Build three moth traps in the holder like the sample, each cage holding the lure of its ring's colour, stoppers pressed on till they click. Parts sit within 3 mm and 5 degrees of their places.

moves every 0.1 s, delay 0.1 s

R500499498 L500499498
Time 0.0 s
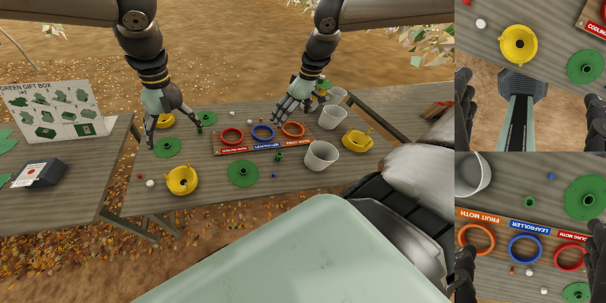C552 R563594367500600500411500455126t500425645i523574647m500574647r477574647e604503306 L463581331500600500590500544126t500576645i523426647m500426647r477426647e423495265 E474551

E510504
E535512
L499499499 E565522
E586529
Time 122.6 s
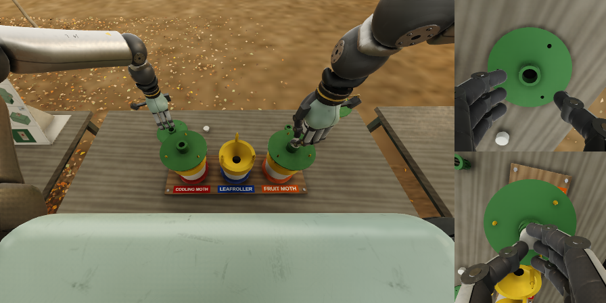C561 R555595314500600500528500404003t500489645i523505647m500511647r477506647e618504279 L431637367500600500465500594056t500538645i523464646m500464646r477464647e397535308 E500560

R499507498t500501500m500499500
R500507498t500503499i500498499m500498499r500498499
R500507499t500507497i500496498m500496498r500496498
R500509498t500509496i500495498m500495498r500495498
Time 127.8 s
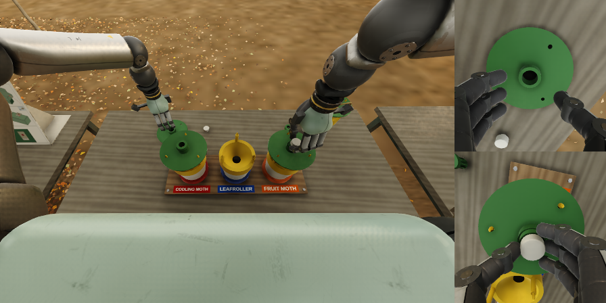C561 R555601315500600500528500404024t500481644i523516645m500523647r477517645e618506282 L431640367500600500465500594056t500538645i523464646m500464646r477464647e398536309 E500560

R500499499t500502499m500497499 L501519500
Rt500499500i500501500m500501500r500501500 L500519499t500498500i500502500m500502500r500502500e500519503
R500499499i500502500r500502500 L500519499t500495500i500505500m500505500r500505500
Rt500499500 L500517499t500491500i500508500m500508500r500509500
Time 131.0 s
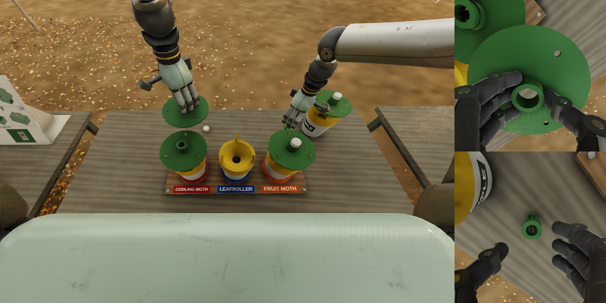C561 R575632365499600501436500424051t500465645i523534647m500534647r477534646e609530305 L468592342500600500432500574033t500523644i523481645m500472647r477481645e410501298 E500560

L543498469500494499500e524498508
L543498469500494499500
L542500469499494500500
L542503469499493500500
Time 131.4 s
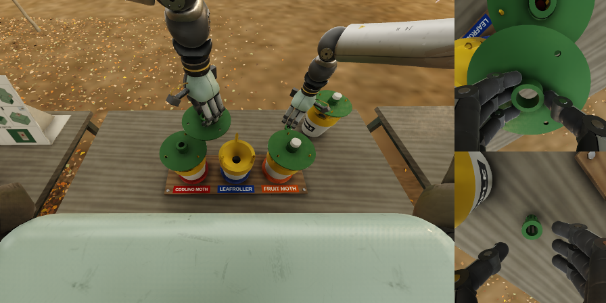C561 R575632365499600501436500424051t500465645i523534647m500534647r477534646e609530305 L487591329500600501426499567033t500523644i523481645m500472647r477481645e420499301 E500560

L540507471500493499500
L537511472500493499500e532505509
L528515479500494499500
L519518485500494499500
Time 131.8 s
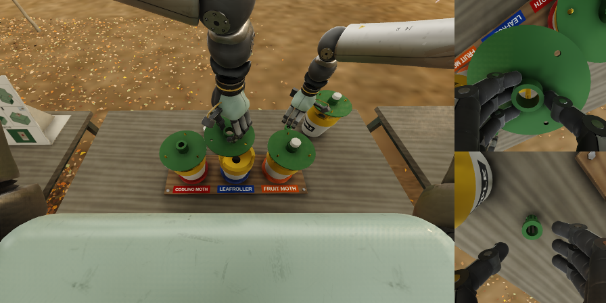C561 R575632365499600501436500424051t500465645i523534647m500534647r477534646e609530305 L505594317500600500419499559033t500523644i523481645m500472647r477481645e434500305 E500560

L508517493500493500500
L502513497500494500500
L499506499
L498501498500499499500m500512497r500501500
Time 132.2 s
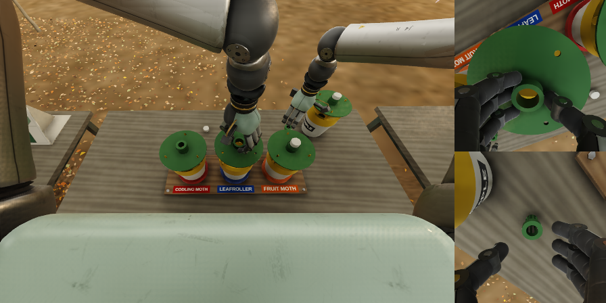C561 R575632365499600501436500424051t500465645i523534647m500534647r477534646e609530305 L510601313500600500414499551033t500523644i523481645m500472647r477481645e440504308 E500560

hold
hold
hold
hold
L499499500
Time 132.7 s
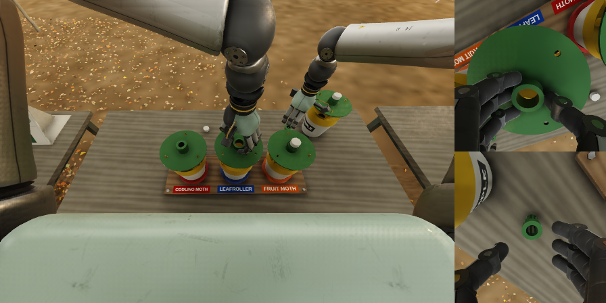C561 R575632365499600501436500424051t500465645i523534647m500534647r477534646e609530305 L510602313500600500414500550033t500523644i523481645m500472647r477482645e439505309 E500560

L498499500
hold
hold
hold
hold
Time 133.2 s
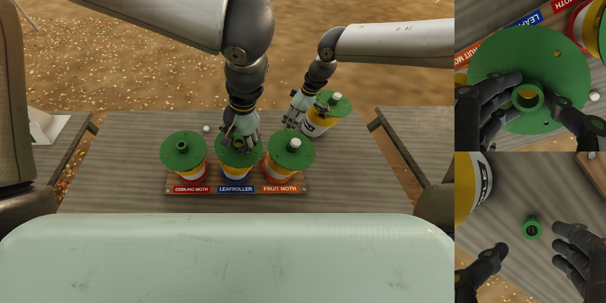C561 R575632365499600501436500423051t500465645i523534647m500534647r477534646e609530305 L510602313500600500414500550033t500523644i523481645m500472647r477482645e439505309 E500560

L498501499499500499500
L497503499
L497504499499500499500
L498504499
L499504499
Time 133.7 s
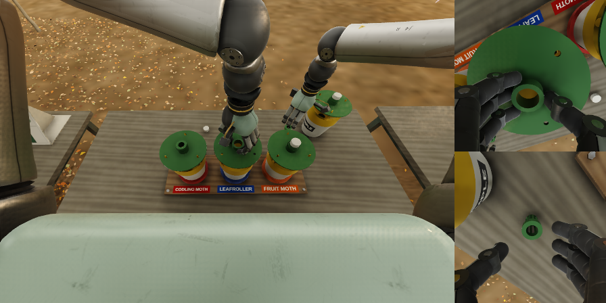C561 R575632365499600501436500424051t500465645i523534647m500534647r477534646e609530305 L509603313501600499414502550033t500523644i523481645m500472647r477482645e438506309 E500560

L499504498
L499504498
L499505499
L499505499
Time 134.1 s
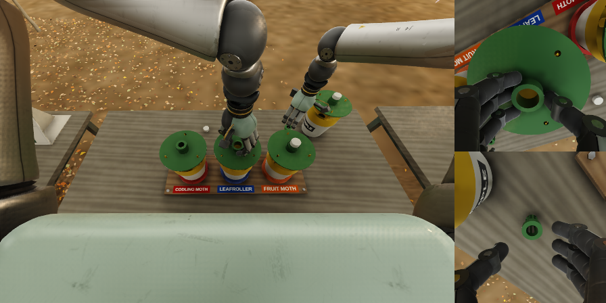C561 R575632365499600501436500423051t500465645i523534647m500534647r477534646e609530305 L509605313502600499414502550033t500523644i523481645m500472647r477482645e438507310 E500560

L499504499
L499502499
hold
hold
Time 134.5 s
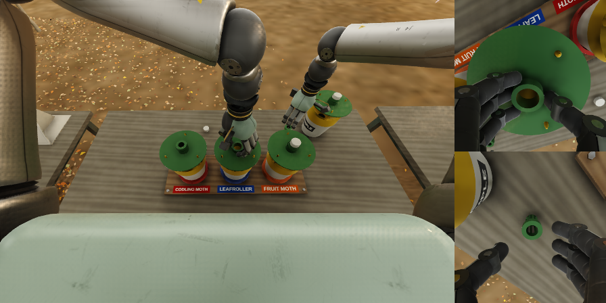C561 R575632365499600501436500424051t500465645i523534647m500534647r477534646e609530305 L509607313502600499414502550033t500523644i523481645m500473647r477482645e438509311 E500560

hold
R499505499 Lt500495499m500509498
R499511499e498512505 L499499499t500498500m500503500
R499517499499500499500e498520507 Lt500501500m500499500
R499520499t500502500i500498500m500498500r500499500 Li500499500r500499500
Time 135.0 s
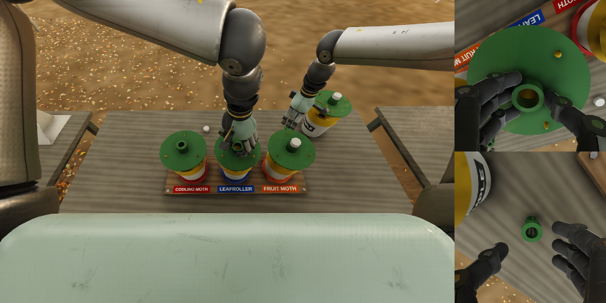C561 R575635365499600501436500424051t500465645i523534647m500534647r477534646e609532305 L509607313502600499414502550034t500524645i523481645m500472647r477482645e438509311 E500560

R499520499t500505500i500495500m500495500r500495500 Lt500501500i500498500m500499500r500498500
R498518499t500508500i500492500m500491500r500492500 L499498498t500501500m500499500
R499513499t500511500i500489500m500489500r500489500 L499493498t500503500i500496500m500497500r500496500
R499507499t500512500i500488500m500488500r500488500 L498486499t500502500i500498500m500499500r500498500
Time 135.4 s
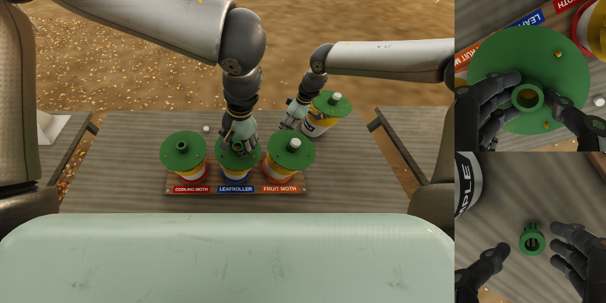C561 R575644365500600500436500424044t500468645i523530647m500530647r477530646e608539307 L509607313502600499414502550037t500525645i523480645m500470647r477481645e438509311 E500560

Rt500512500i500488500m500489500r500488500 L496476502t500504500i500494501m500497500r500494501e495486491
Rt500501500i500500499m500499500r500500499 L494470507t500507500i500491501m500495500r500490501
Rt500503498i500501499m500496498r500502499 L486475520m500496499
Rt500506497i500501499m500493497r500501499 L478485533m500499500r500493501
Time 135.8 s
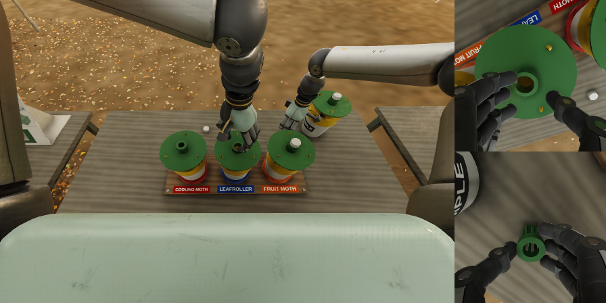C561 R575646365500600500436500424029t500476646i523518647m500523648r477518646e608540308 L508598315502600499414502550044t500529645i523474646m500468647r477475646e436503307 E500560

Rt500507497 L474498541i500497500
Rt500509498i500496500m500492498r500496500 L473510541m500502500
R499495499t500508498m500491498 L474517538501500501500e493510505
R500488498 L475520538e496511506
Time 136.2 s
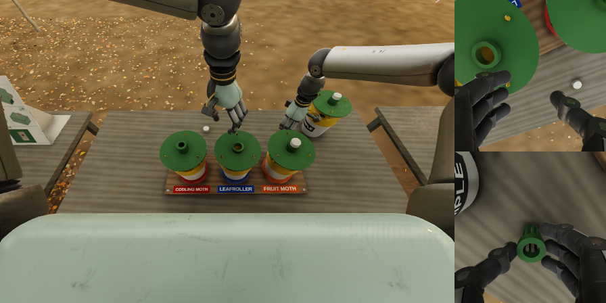C561 R575646365500600500436500424028t500477644i523519646m500524647r477519646e608540308 L498597331502600498414503550049t500533645i523469646m500466647r477469647e429504307 E500560

R499478498i500498499m500489497 L476522536m500501500e497514508
R498470498t500507498m500488496r500498499 L476525535e498516509
R496461496 L476528535
R494453494 L478529533
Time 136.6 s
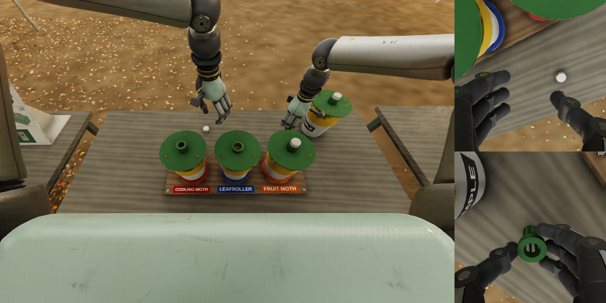C561 R574638365500600500436500423028t500478644i523516645m500524647r477517645e609536306 L488606348501600499414502550048t500533645i523469646m500467647r477469647e427509310 E500560

R490449491e499473492 L479531531
R486450488e496472493 L481533529
R480451484e492468492 L482538525
R476456481e489468492 L486538520
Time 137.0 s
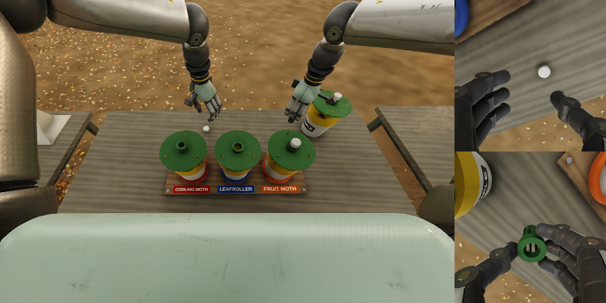C561 R571617361500600501436500424028t500478644i523515645m500524647r477516645e610524301 L479621362501600499414501550048t500533645i523468646m500468647r477469647e428519315 E500560

R472459478e487467491 L490535513502500500500e502532511
R468463475e486470492 L494529507e500528508
R464468472e484471492 L496521502
R463473471e484476494 L498512500
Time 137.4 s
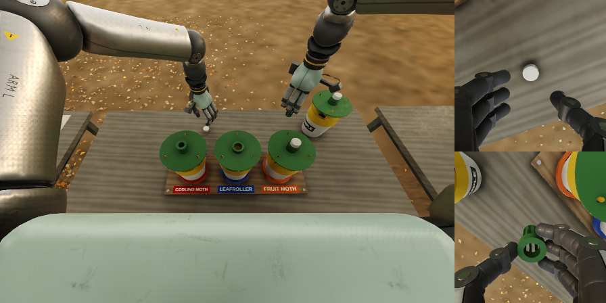C562 R559599352500600501436501423028t500478644i523515645m500524647r477516645e606510296 L475636369501600500414501550048t500533645i523468646m500468647r477469647e428531318 E500560

R461478469e485483497 L500505498
R459482468e484486499
R458484468e480481497 L500499499
R458486468e478481497
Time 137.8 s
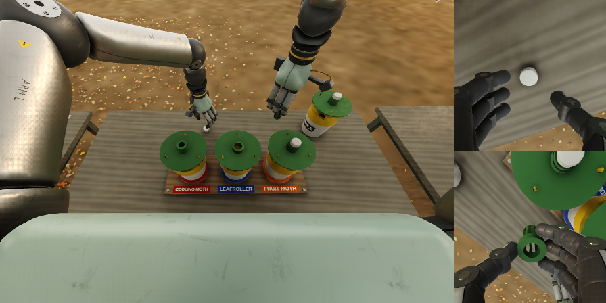C561 R542589339500600501436501424028t500478644i523515645m500524647r477516645e600501294 L474640369501600500414501550048t500533645i523468646m500468647r477469647e429533319 E500560

R458488467e478487501
R458491467e478492504
R459495467e477494506
R461500469e476497508
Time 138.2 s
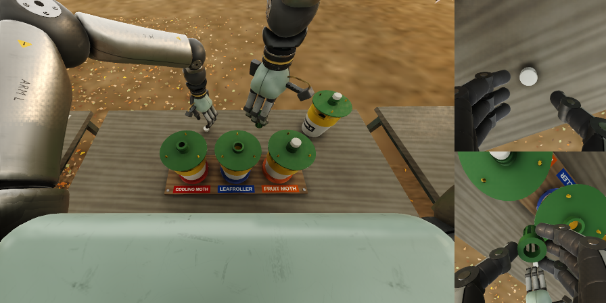C561 R524584325500600500436501423028t500478644i523515645m500524647r477516645e590494294 L475640370501600500414501550048t500533645i523468646m500468647r477469647e429533319 E500560

R470508476e480502511
R480516483e485506512
R490516491
R498512496
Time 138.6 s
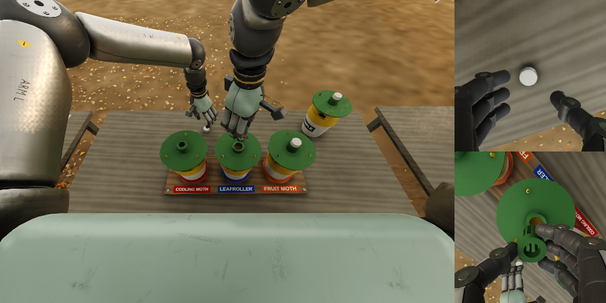C561 R511588315500600500436500423028t500478644i523515645m500524647r477516645e581494297 L475640370501600500414501550048t500533645i523468646m500468647r477469647e429533319 E500560

R501506498
hold
hold
hold
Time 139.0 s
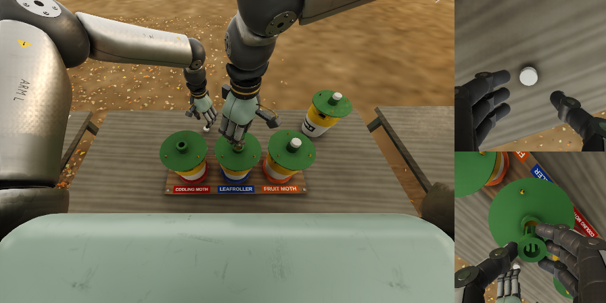C561 R510591314500600500436500423028t500478644i523515645m500524647r477516645e580495299 L475640370501600500414501550048t500533645i523468646m500468647r477469647e429533319 E500560

hold
hold
hold
L501499499
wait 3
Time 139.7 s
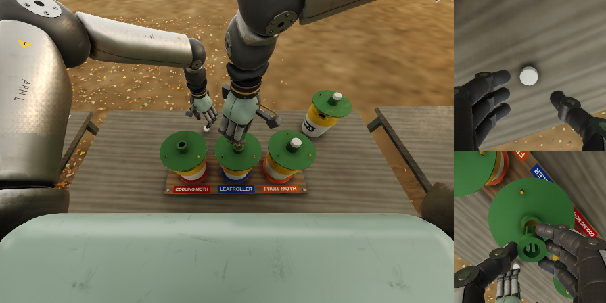C561 R510591314500600500436500423028t500478644i523515645m500524647r477516645e580495299 L475640370501600500414501550048t500533645i523468646m500468647r477469647e429533319 E500560

R500502499500500501500 L500505499500500501500
R500505499499500502500 L500512498
R501507499 L500520498
R501509499 L500525499t500498500i500501500m500502500r500502500
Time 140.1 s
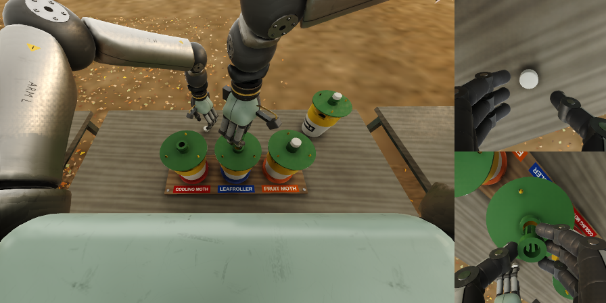C561 R510593314498600499436498423028t500478644i523515645m500524647r477516645e581497300 L475643370500600500414500550048t500533645i523468646m500468647r477469647e430535320 E500560

R500511498 L500523499t500495500i500505500m500506500r500506500
R499513498 L499519499t500492500i500508500m500509500r500509500
R500514498 L499513499t500489500i500511500m500511500r500511500
R500514499 L500507499t500488500i500511500m500512500r500511500
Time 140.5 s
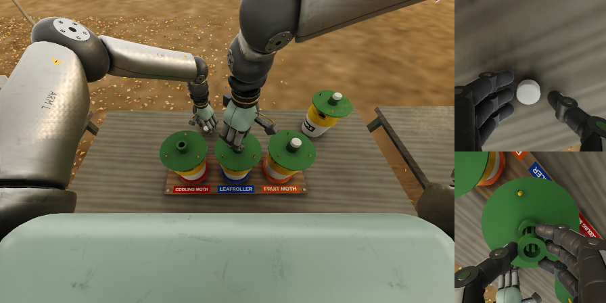C561 R510598314498600499436498423028t500478644i523515645m500524647r477516645e581499302 L475653369500600500414500550037t500529645i523474646m500474647r477475647e431541321 E500560

R500513499 L500503499t500488500i500511500m500511500
R500511499 Lt500500499i500504500m500502500r500506500
R500508498 Lt500502500i500504501m500501499r500505500
R500504499t500505499m500490497 Lt500496499i500499500m500506498r500501499
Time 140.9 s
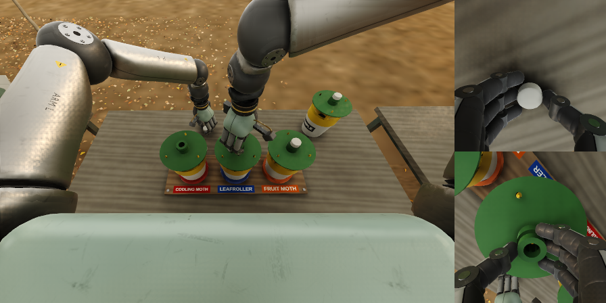C561 R510604314498600499436498423028t500478644i523515645m500524647r477516645e580502305 L475655370500600500414500550026t500522645i523484646m500479648r477484647e431543321 E500560

Rt500502500m500497499 Lt500491498i500502499m500507498r500502499
R500501499t500499500m500501500 L500498499t500487496i500503498m500508498r500503498
Ri500501500r500501500 L500494499t500488496m500509498
R500500499t500499500i500502500m500501500r500502500 L500489499m500510497
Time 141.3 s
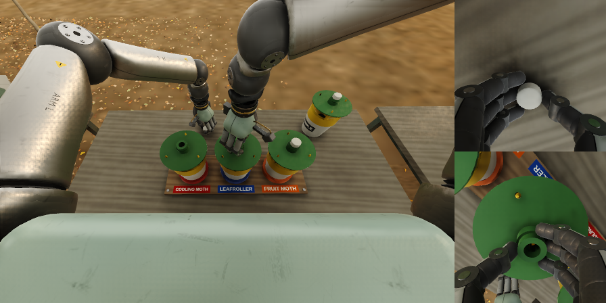C561 R510605314498600499436498423030t500478644i523515645m500526647r477516645e580503305 L475654370500600500414500550024t500520645i523486645m500478648r477487646e431543321 E500560

Rt500499500 L499480499t500492498m500512497
R500498499t500496500i500504500m500503500r500504500 L497470500m500513496
R500493499t500491500i500510501m500506500r500509501e499494496 L494459502
R499487498t500489500i500512501m500507499r500511501 L492452503
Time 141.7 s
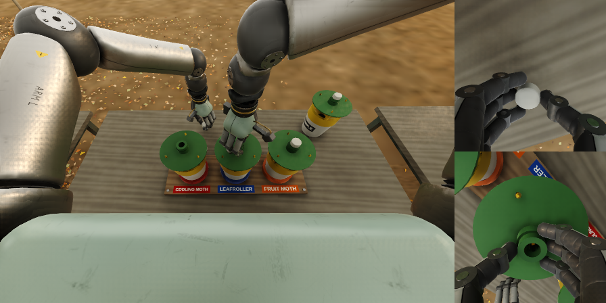C561 R510604314498600499436498423035t500475644i523518645m500528647r477519645e580503305 L474644370500600500414500550024t500519645i523487645m500477648r477488645e429538320 E500560

R496479493t500493500i500510501m500503499r500510501 L491447503
R491475486t500502500i500502501m500496499r500502501 L489446503
R484480479501500499500t500502500m500498500r500500501 L489447503
R479487474t500506499i500497500m500497500r500497500 L489447504
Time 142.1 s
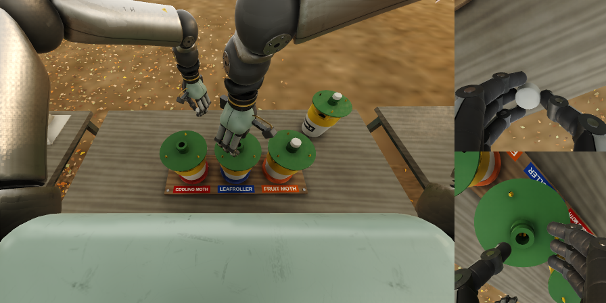C561 R507596310498600499436498423043t500469644i523528646m500530646r477528646e579498302 L469622372500600501414500550024t500519645i523487645m500477648r477489645e425525316 E500560

R478496473t500501500i500499500r500499500 L489447505
R482503477m500499500 L489449504
R490507486500500500500t500503500i500498500m500498500r500498500 L492457503
R496508493t500500501i500500501m500499500r500500501 L494466502
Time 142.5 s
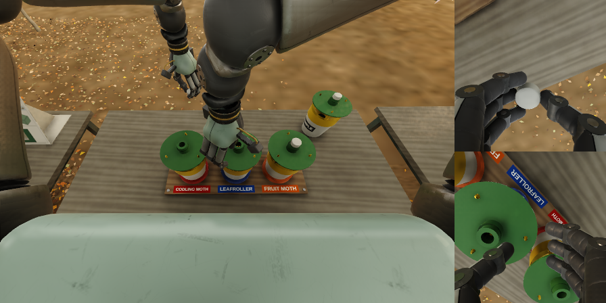C561 R499595300499600500436500423040t500471644i523526646m500529646r477526646e571496302 L465600374500600501414500550024t500519645i523487645m500477648r477489645e425514312 E500560

R500506497i500499500r500500501 L496477501e510488496
Rt500504500i500498500m500498500r500498500 L498485500
Rt500501500i500501500r500500499 L499492499
Ri500501500
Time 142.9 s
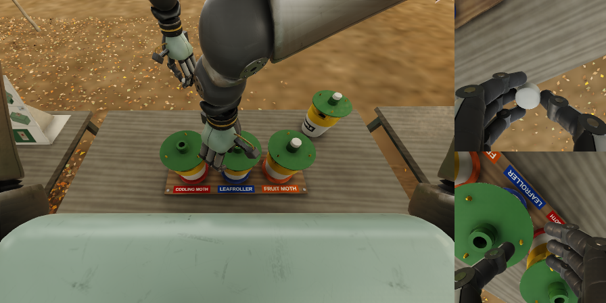C561 R499597299499600500436500423036t500473645i523525647m500527646r477525647e569497303 L463591375500600500414500550024t500519645i523487645m500477648r477489645e427508309 E500560

Rt500499500r500501500
R500499499
hold
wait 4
L501499499 B497499501
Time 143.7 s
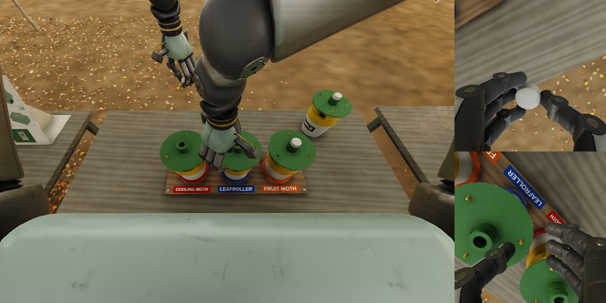C561 R498597299499600500436500423035t500473645i523526647m500526646r477526647e569497303 L463591375500600500414500550024t500519645i523487645m500477648r477489645e427508309 E500560

B489495505
L501499497 B477489511
B466483517
B456478521
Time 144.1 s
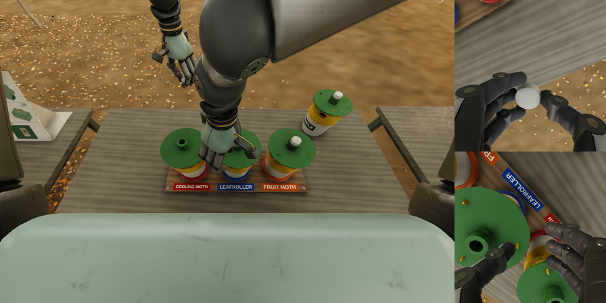C562 R499597298500600499436499423035t500473645i523526647m500526646r477526647e570497301 L463591374500600500414500550024t500519645i523487645m500477648r477489645e427508307 E500560

B449476524
B445474526
B445473527
B447473526
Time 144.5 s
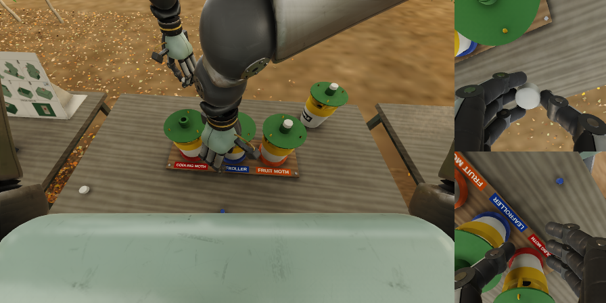C561 R499597299499600500436500423035t500473645i523526647m500526646r477526647e569497303 L463590374500600500414500550024t500519645i523487645m500477648r477489645e426508309 E500560

B451476524
B458480520
B467484516
B478489511
